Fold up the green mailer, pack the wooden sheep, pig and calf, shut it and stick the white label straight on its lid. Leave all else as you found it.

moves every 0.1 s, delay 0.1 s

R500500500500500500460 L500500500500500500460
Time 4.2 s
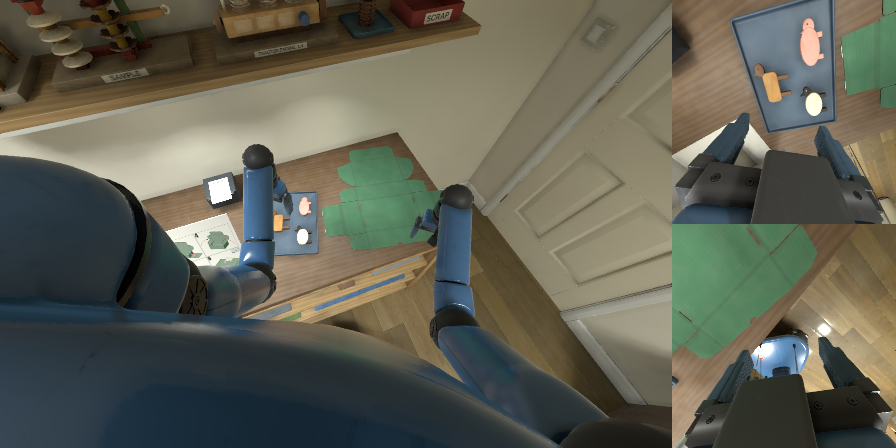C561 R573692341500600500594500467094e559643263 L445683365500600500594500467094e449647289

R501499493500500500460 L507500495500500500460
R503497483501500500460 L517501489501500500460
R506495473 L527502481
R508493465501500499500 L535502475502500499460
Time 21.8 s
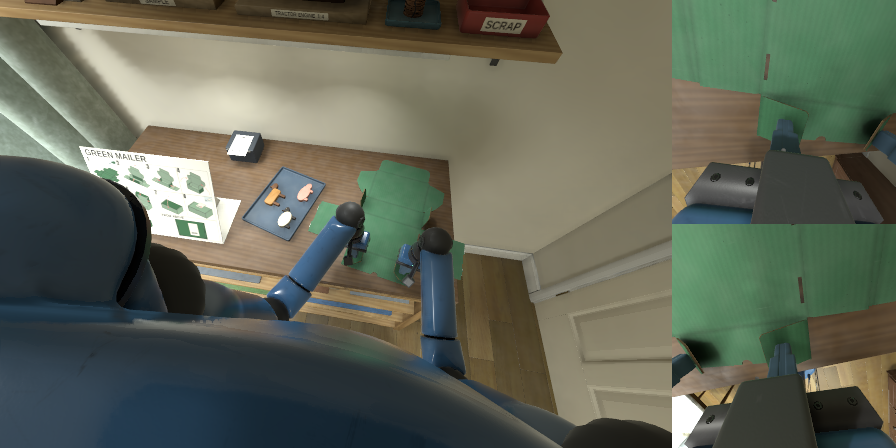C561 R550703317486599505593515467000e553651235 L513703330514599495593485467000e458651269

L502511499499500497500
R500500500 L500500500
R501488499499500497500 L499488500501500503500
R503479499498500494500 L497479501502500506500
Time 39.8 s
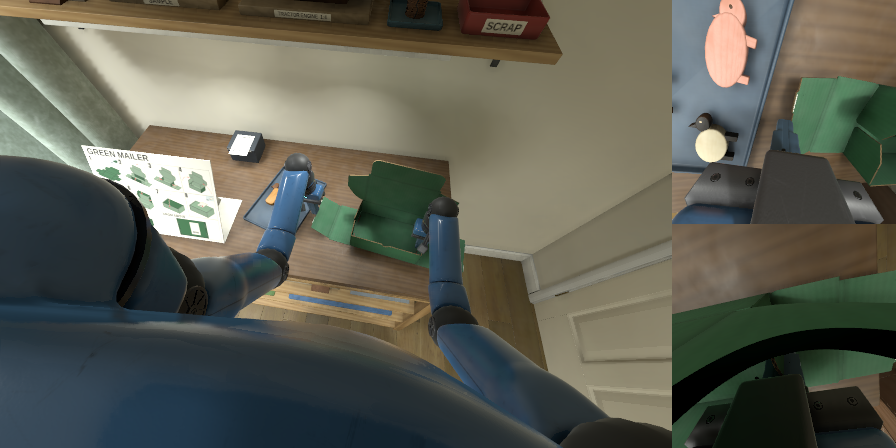C560 R572707344501600500595499468006e560642266 L479698374519598495594481470000e458644299

L541502489495501487500
L533508493496500489500
L518524497496500490500
L503535501496500491500
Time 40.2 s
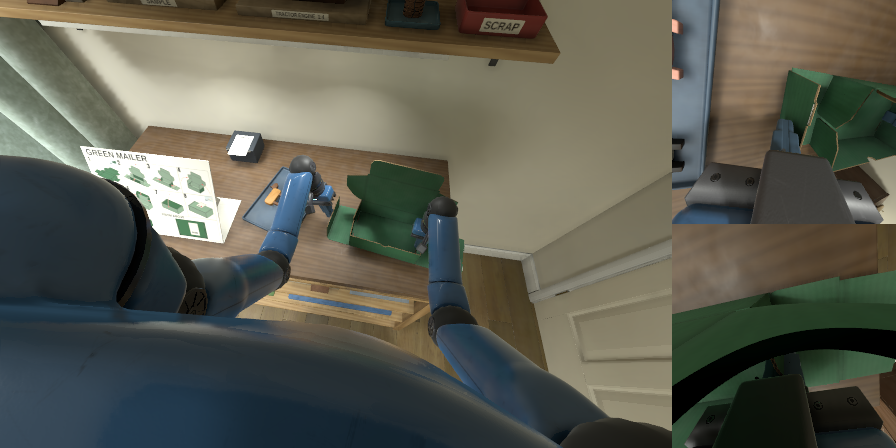C560 R571707344500600500595500468006e559642266 L493700369537592489588461472000e457644298

L499526503497500492500
L501508503497500493510
L506491501497500494509
L511479499498500495530
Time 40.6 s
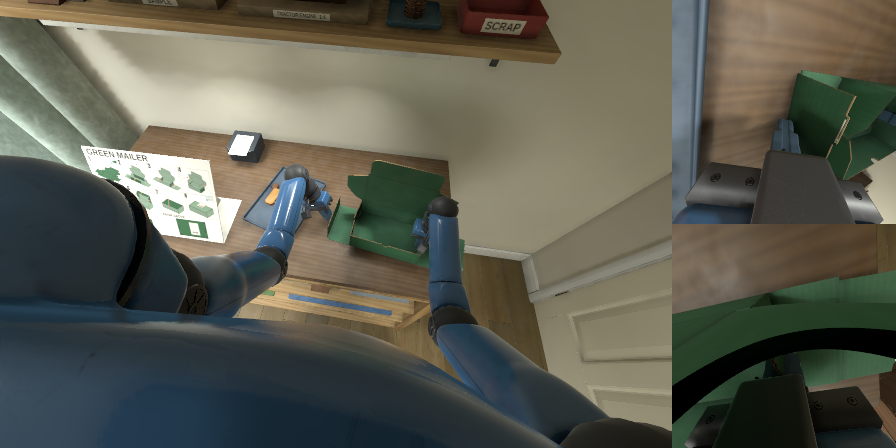C560 R571707343501600500595500468006e559642265 L493705369546587485583451474000e456643300

L516474497499501497500
L520476496499501498538
R500516500 L525482495
L528487493500500501500
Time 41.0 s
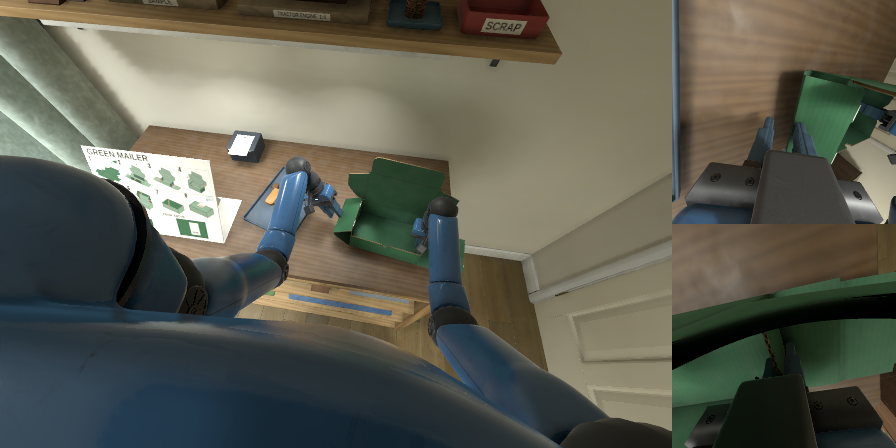C560 R571707344501600501595500468007e559642265 L499694367550585484581448474037e457644298

L532492492501500506500
L533496491502500511506
L533501492504500514500
L530503493505500516505
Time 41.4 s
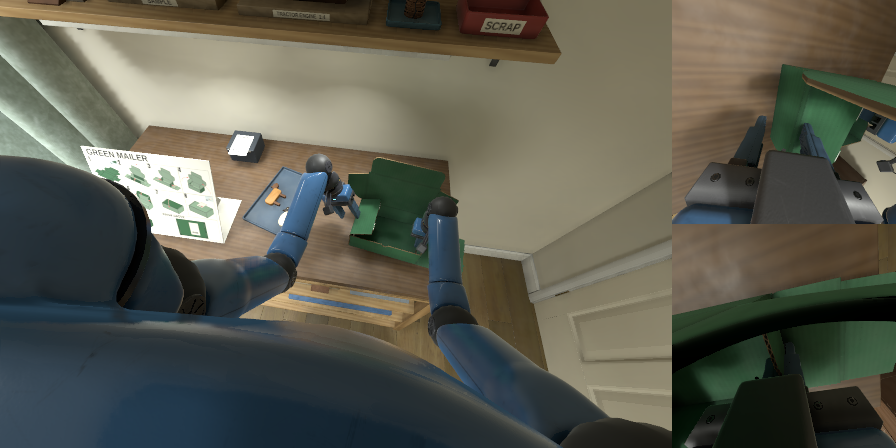C560 R571707344500600501595500468006e559642266 L511689363541590487586457473049e462644296

L526509495505500517500
L520511497505501515500
L512508500503501509500
hold
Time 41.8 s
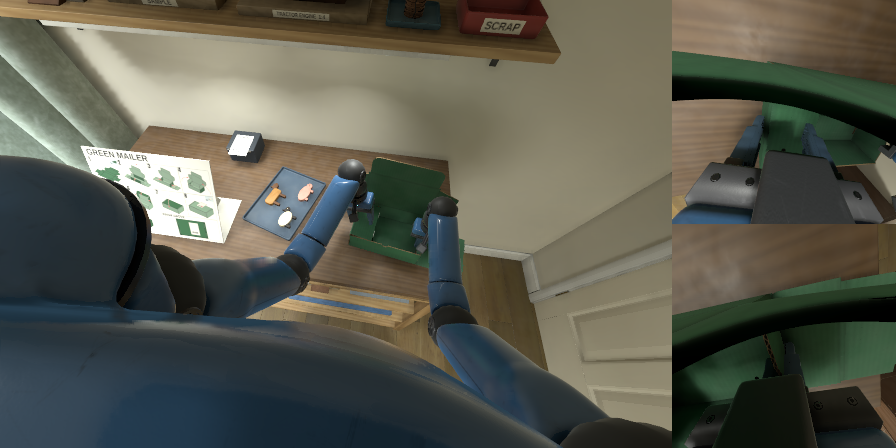C560 R571707344500600501595500468006e559642266 L520692360519598494593480470056e470643295

hold
L504510503505500505503
L505517504511499509500
L505517504511499507500
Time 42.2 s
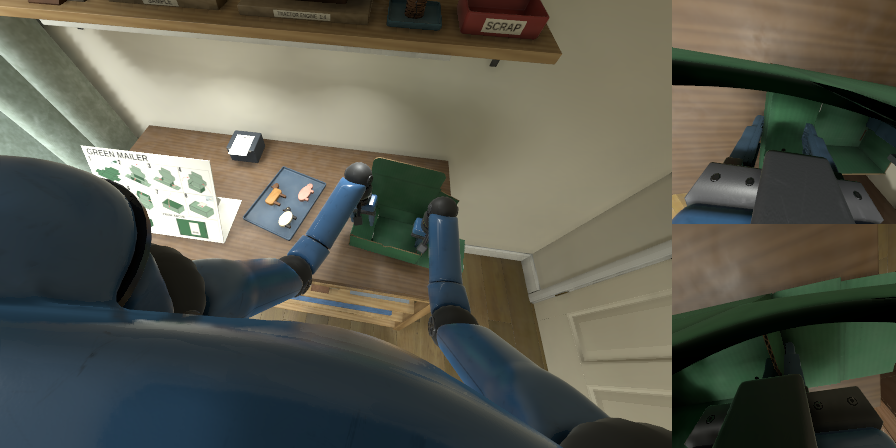C560 R571707344500600501595500468006e560642266 L521694360510599503595492470056e472644293

L503514505509500503500
L501513506509500501493
L501513506510500500489
L499513507512499500500
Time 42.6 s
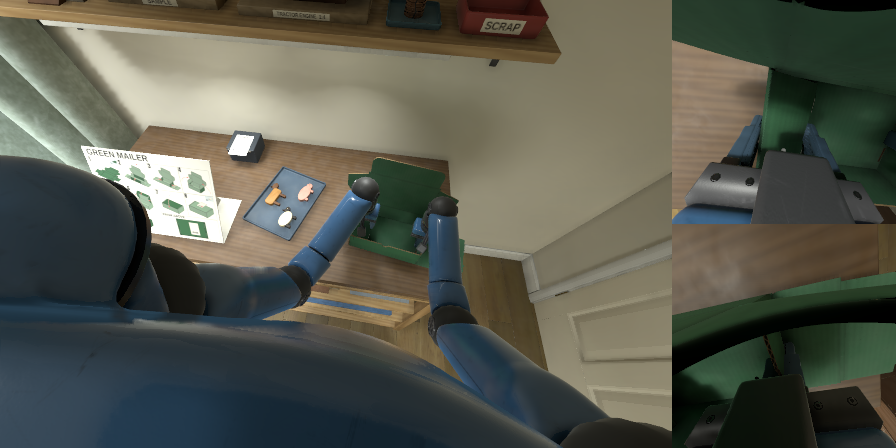C560 R571707344500600501595500468006e559642266 L520698361506598518595500469059e470646287

L498513508515499499483
L500513507516499497500
L501514506515499497490
L500510507513499497489
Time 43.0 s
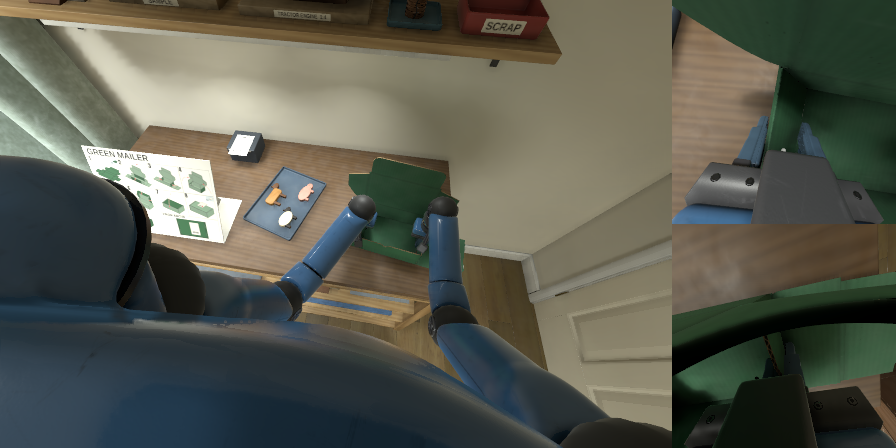C560 R572707344501600501595500468006e560642266 L519701364508592538596504471040e467649280

L500508505509499496484
L499506504505500497500
L500506502502500499490
L499505502500500499490
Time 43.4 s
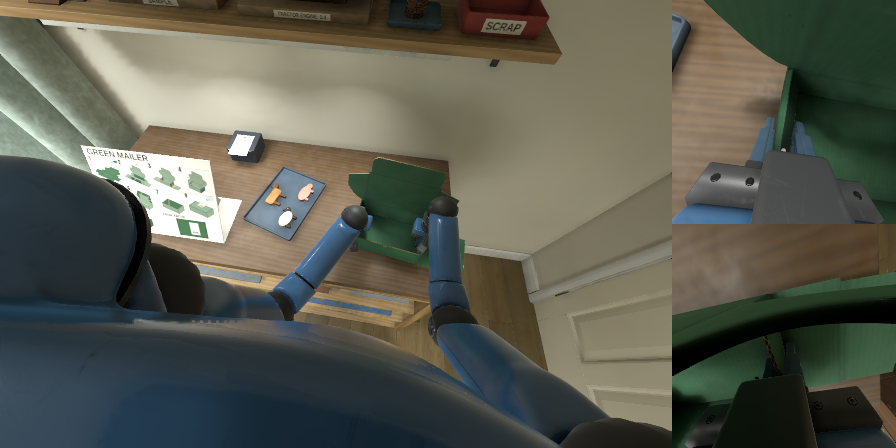C560 R571707344500600501595500468006e560642266 L517702365514587548595501470024e462650274

L499505502500500499490
L500505502500500500490
hold
L501508502
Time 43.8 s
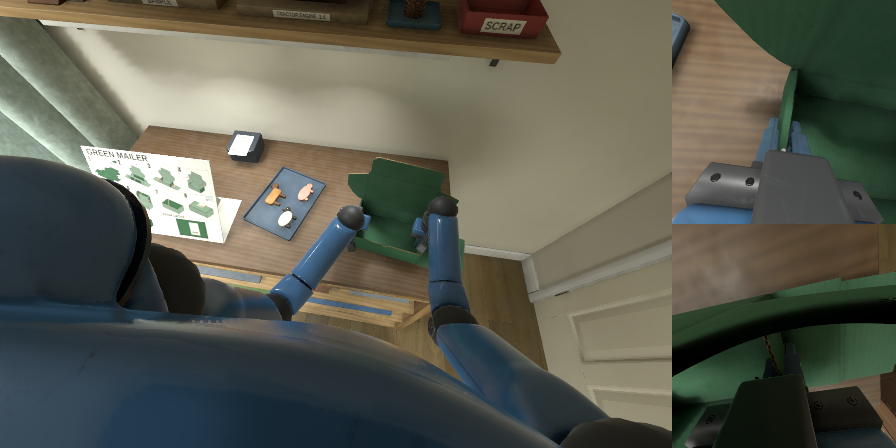C560 R571707344500600501595500468006e559642266 L517702365517586548595499469018e461651273

L501513501
L501517501499500501493
L501521501498500501504
L502523501498500501500
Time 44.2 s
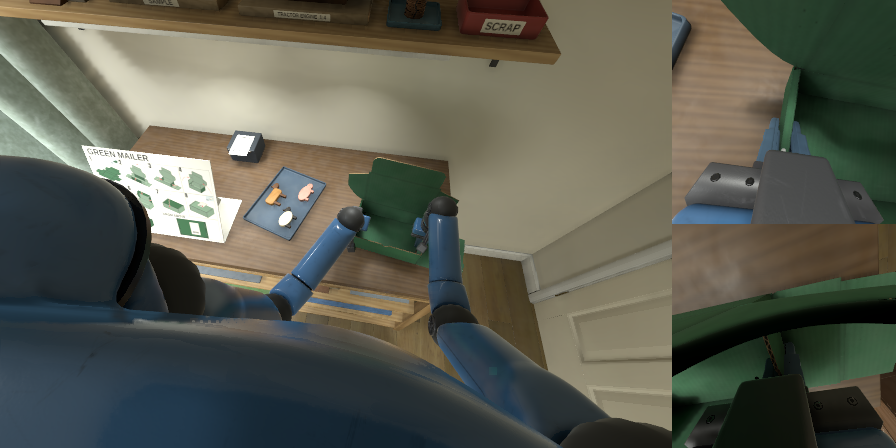C560 R571707345500600501595500468006e560642267 L516703366516586549595500470015e461651274

L502524501
L503524501
L503524502
hold
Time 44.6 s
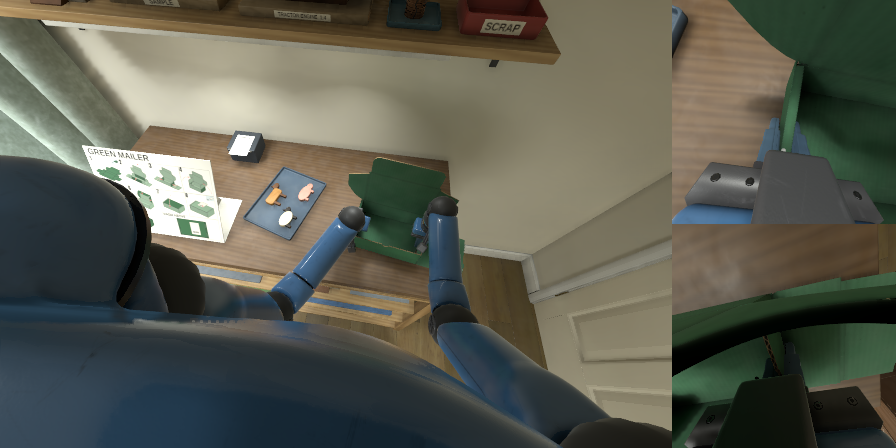C560 R572707345500600501595500468006e560642267 L517704366515587547595500470015e462650276

hold
hold
hold
L503523502
L503524502
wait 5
L502515503
L502508503501501500490
L502502503
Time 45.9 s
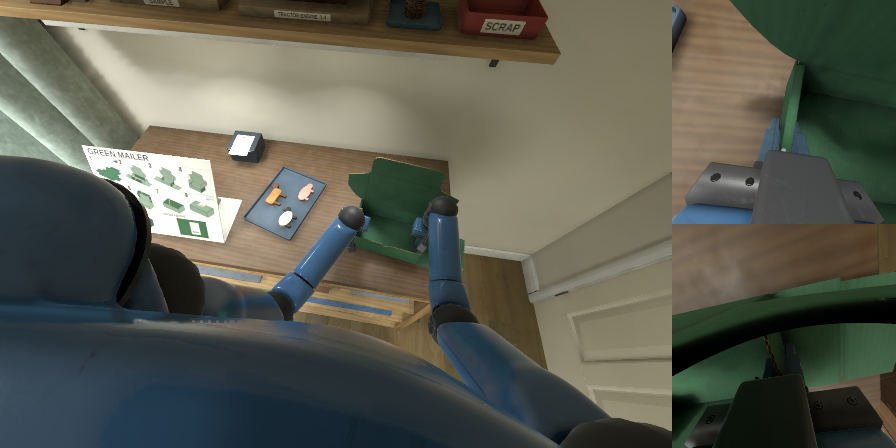C560 R571707344500600501595500468006e560642266 L516704366515587546595500470015e461650275

L503497503502501499500
L503496503
L504498503502501499493
hold
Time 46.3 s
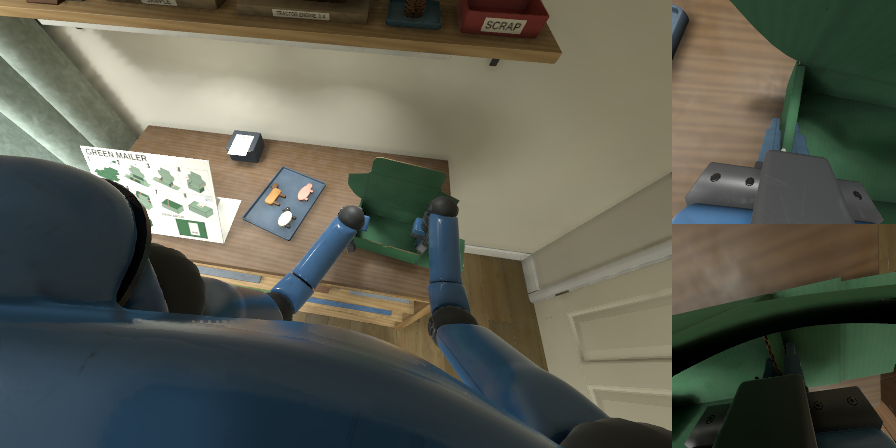C560 R571707344500600501595500468006e559642265 L516703365514588546596500470013e461650274

hold
L503502503
L503505503
L503508503
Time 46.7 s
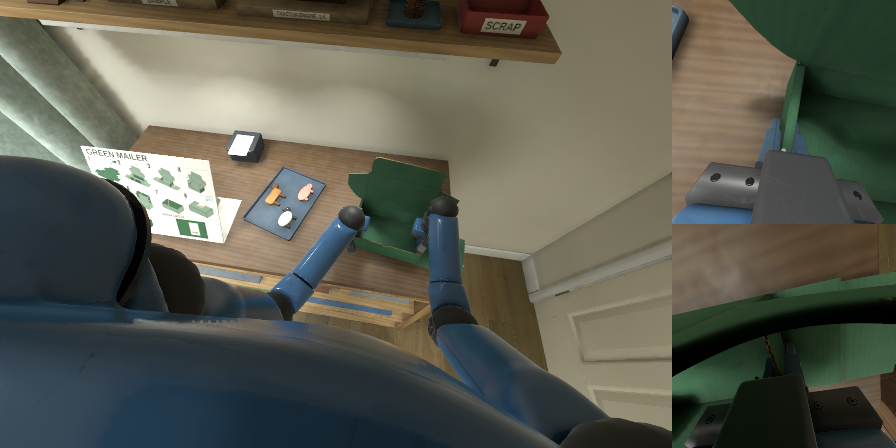C560 R571707344500600501595500468006e559642265 L516704365514588546595500470013e461650274

L503512503
L503516503
L503520503
L502522503
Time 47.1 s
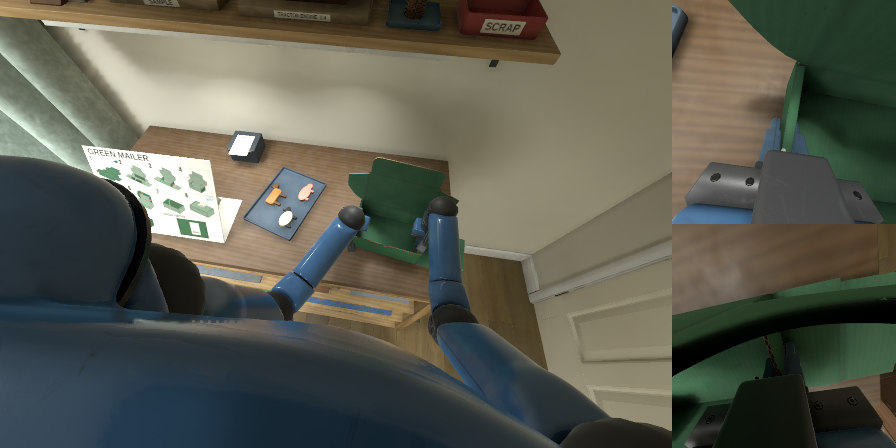C560 R572708345500600501595500468006e560642267 L516704366514587546595500470013e462650276

L502523503
hold
hold
R500510499 L502517503
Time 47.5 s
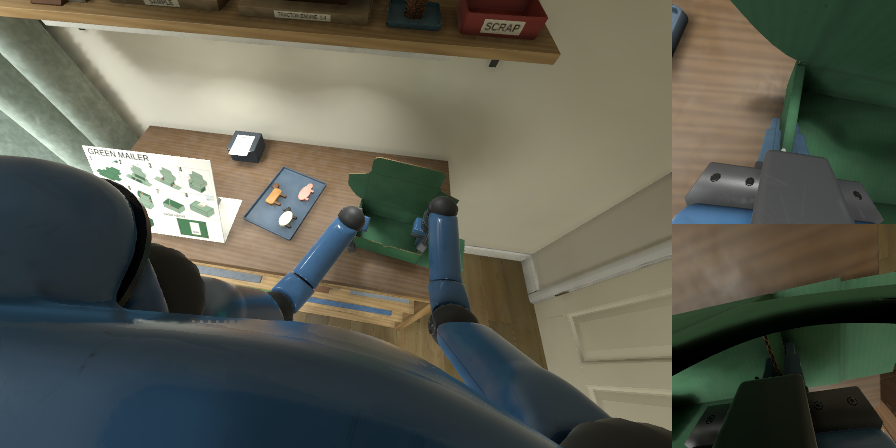C560 R571707345500600501595500468006e560642267 L516704366514587547595500470013e461650276

R500505499500500501523 L502513503
R500504500 L502512502
hold
hold
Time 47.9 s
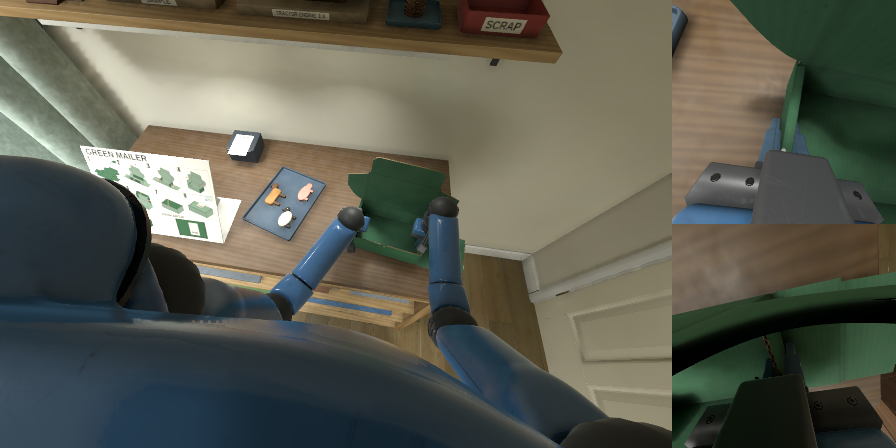C561 R571707343500600501595500468007e559643264 L516704365515587547595500470013e460650273

R501504500
R503504500499500500500
R503502501
R502489501501500499500
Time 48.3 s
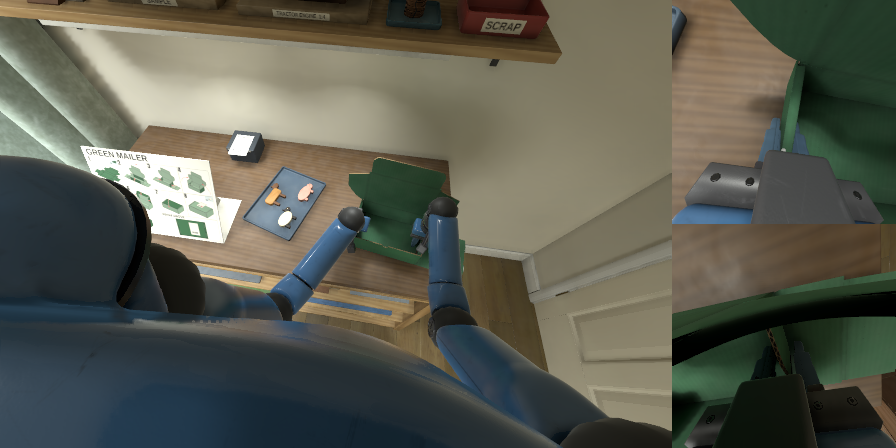C560 R571707343500600500595500468029e559643265 L516704365515587547595500470013e460650273

R501473502504499499500
R501460502505499498500
R504456502505499498470
R517467498
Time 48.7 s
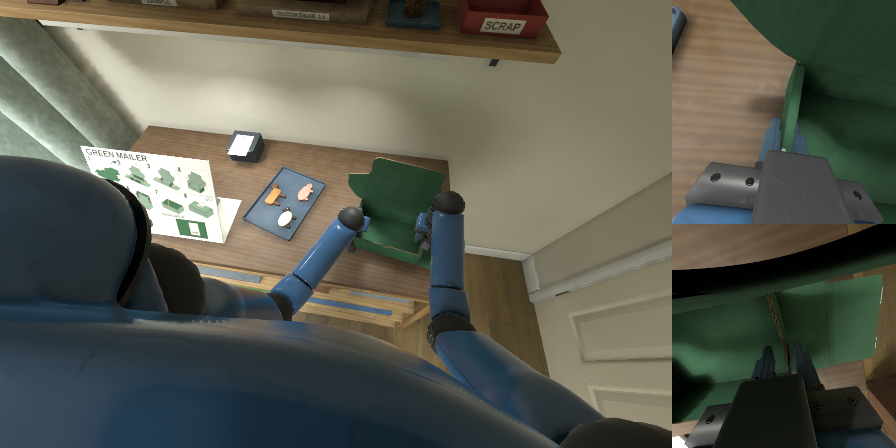C560 R571693343502600507595500469029e558644262 L516704365515587547595500470013e460650274

R532484492498500501500
R544499488495500502500
R549509487495500502500
R548518487495500501500
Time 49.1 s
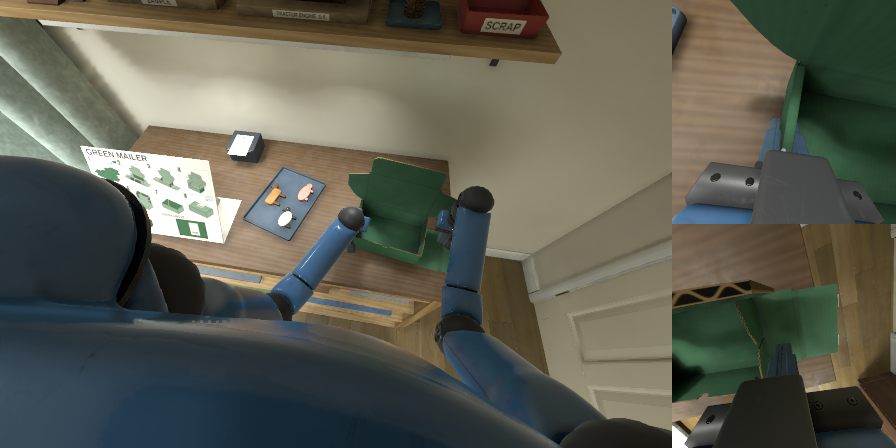C560 R585687338501600504595501470000e562644261 L516704365515587547595500470013e460650273

R546523488
R543527488498500500500
R540529489
R533525492
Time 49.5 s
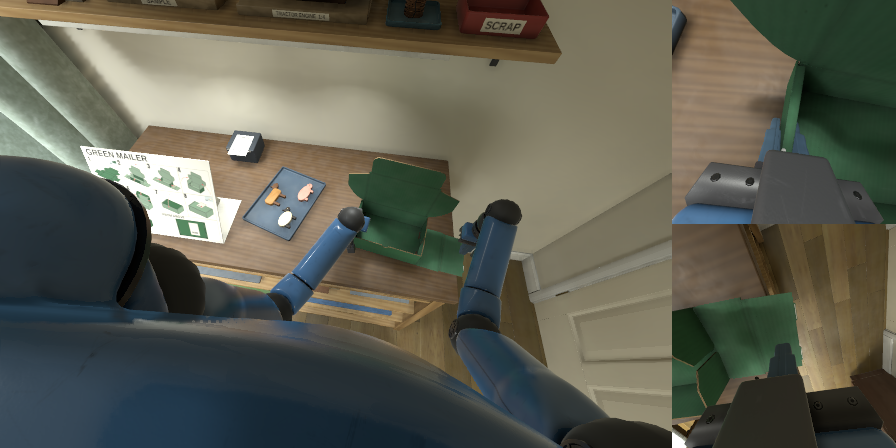C560 R604697332499600500595501470000e569643261 L516704365515587547595500470013e460650273

R524518494
R512509498
R504504501
hold
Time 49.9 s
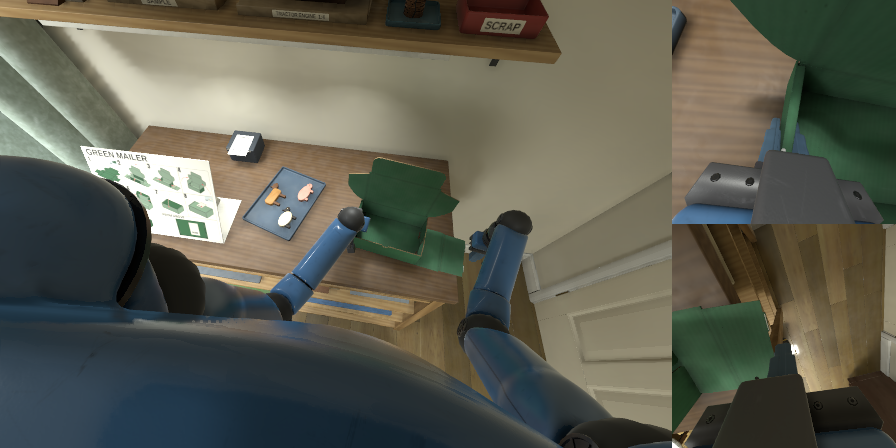C560 R613703330500600500595500469000e573642261 L516704365515587547595500470013e460650274

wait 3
R501502503
R502503504
R502503504
hold
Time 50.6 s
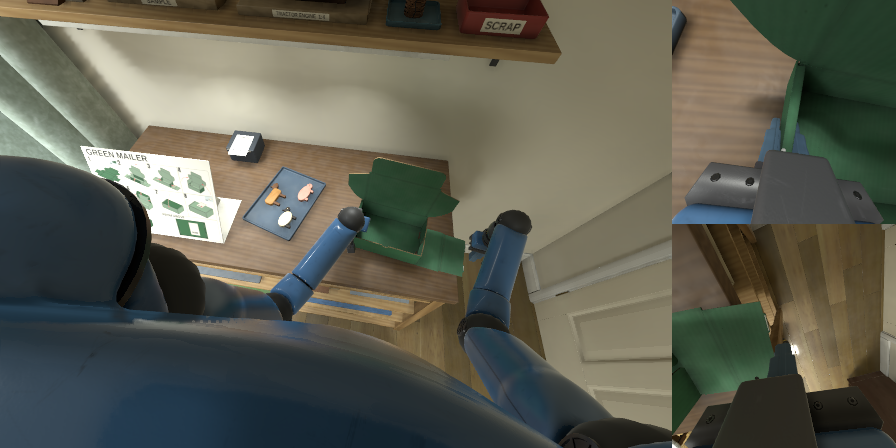C560 R613703330500600500595500469000e573642261 L516704365515587547595500470013e460650273

R501502502
hold
R501503502
R499509502
R498515501
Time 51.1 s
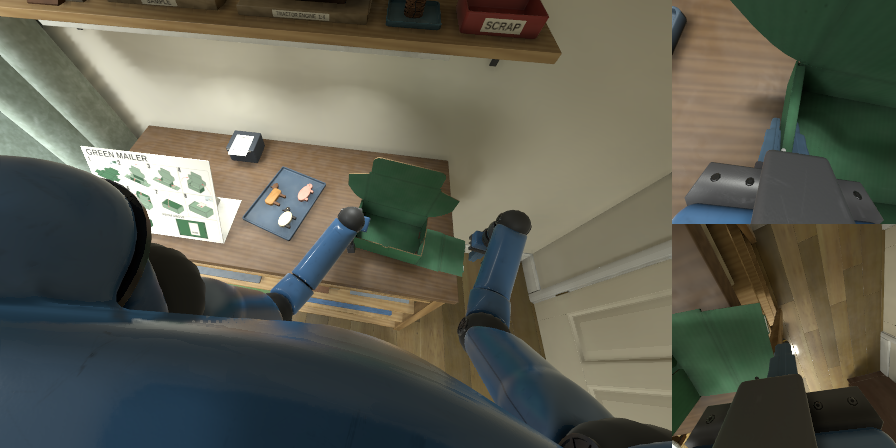C560 R613704330500600500595500469000e574642261 L516704365515587547595500470013e460650273

R497516501
R497514503
R495509504
R494503504
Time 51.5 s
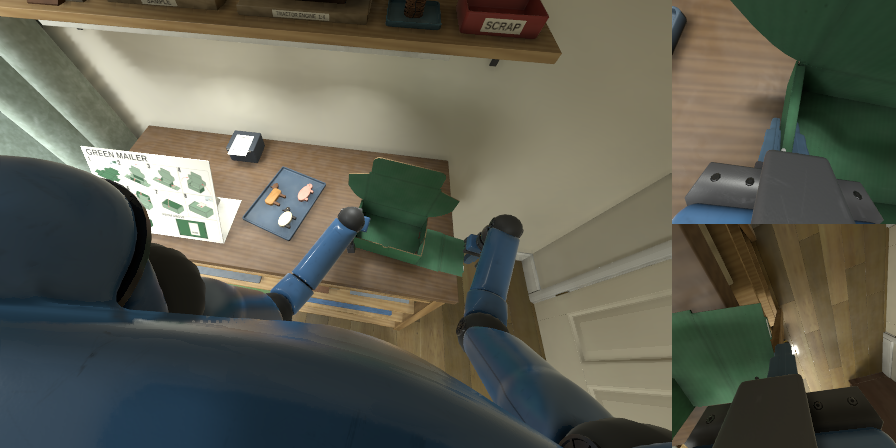C560 R611710330500600500595500470000e573642261 L516704365515587547595500470013e460650273

R495498504
R495494504500500501500
R494491504502500506500
R491488505504500512500
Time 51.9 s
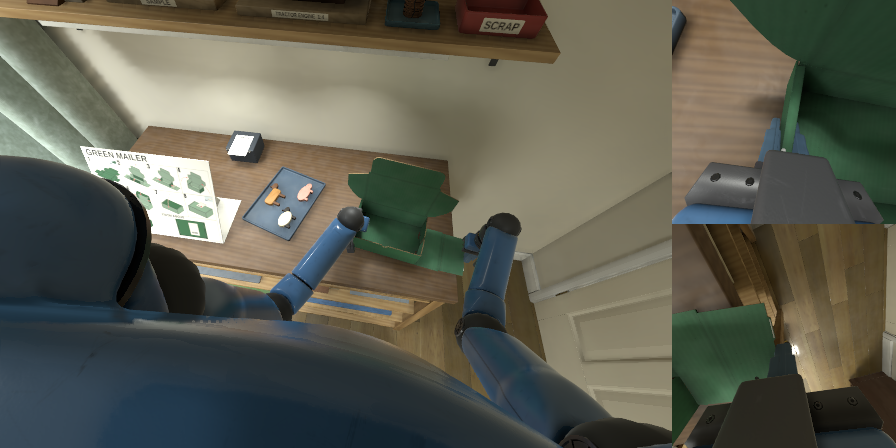C560 R609707331498600501595503469000e572642261 L515704365515587547595500470013e460650274

R489482506504499514500
R485478507504499514500
R476482510504500514500
R468488512504500514500
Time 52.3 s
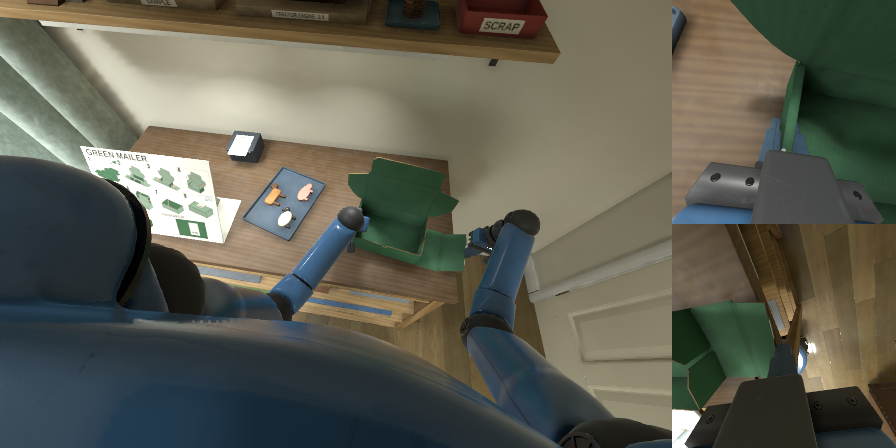C560 R605699332481598507593520470000e574641261 L515704365515587547595500470013e460650274

R465499513504500513500
R471508512503500511500 L501512503
R485523507503500510500
R494537504503500510500
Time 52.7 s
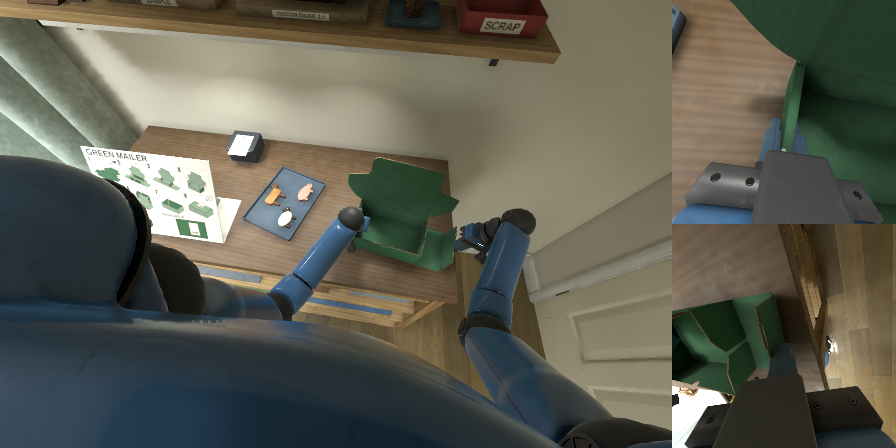C560 R594698337465593512589537472000e574642262 L516704365515587547595500470013e460650274

R500528503502500509500
R499508503503500508510
R494490504503500506509
R490478506501500505530
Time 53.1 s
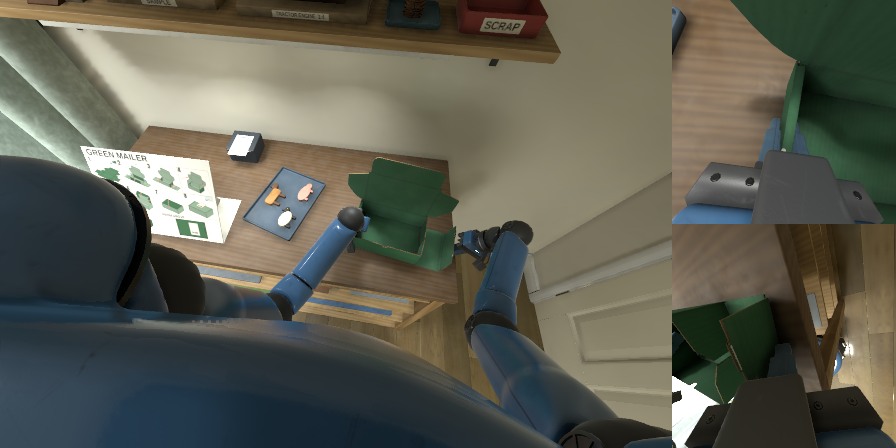C560 R593705336454587516583549473000e576640262 L515704365515587547595500469013e460650274

R485475507501500504500
R481478509501500503537
R477483510
R474488511499499499500
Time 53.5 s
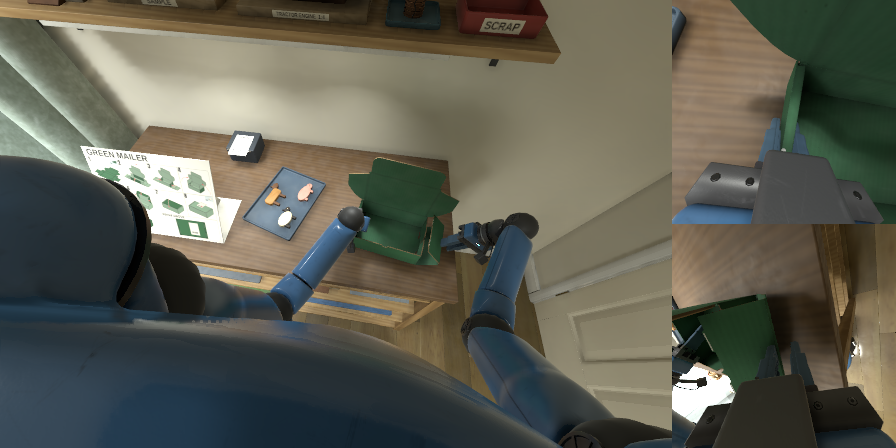C560 R586693339450585517581553474035e574642261 L516704365515587547595500469013e460650274

R470493512497500494500
R468496513496500490505
R469501512495500487500
R472503512495500484506
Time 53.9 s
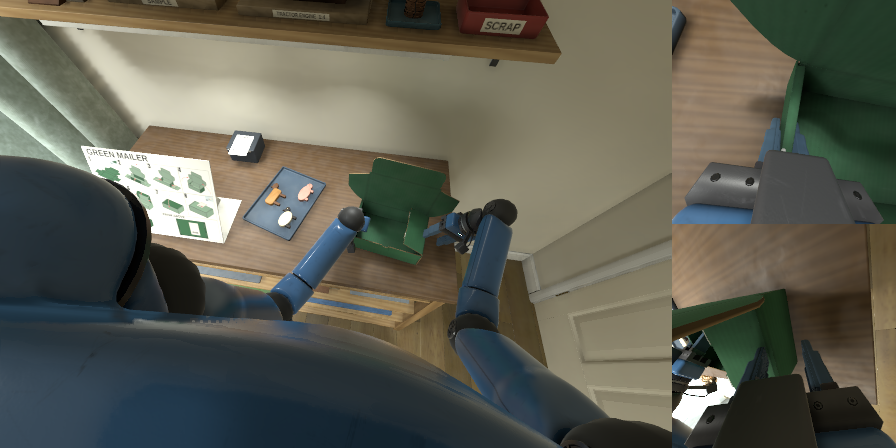C560 R573689343462592513587540472049e567643262 L516704365515587547595500470013e460650274

R475509510494500484500
R482512508495500485500
R491509506497500491500
hold
